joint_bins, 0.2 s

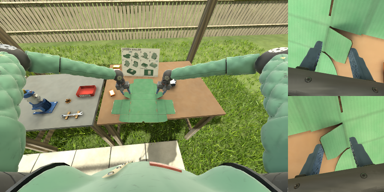R joints 89 39 -119 101 89 -51 60, 747 -151 68, 0 19 -98, 0 98 19, 52. L joints 91 40 -122 101 91 -49 59, 748 164 67, 0 -19 -98, 0 98 -19, 52. Torso joints 852. Base. Head 0 50. Camera 141 0 757, 64 0 -77, 0 -100 0

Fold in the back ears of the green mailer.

124 127 137 128 135 134 125 116 124 128 138 128 137 134 121 116 128 128 128 128 128 128
